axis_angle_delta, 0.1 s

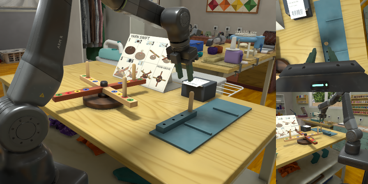R 562 -307 1158, 30 -15 -94, -46 -89 0, 39. Base. Camera -309 -486 1399, 87 37 -33, 40 -92 2

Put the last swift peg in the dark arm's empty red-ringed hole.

position: 0.6 -2.5 -2.8; rotation: -0.17 0.03 -0.99 2.5
base: 0.0 0.0 0.0
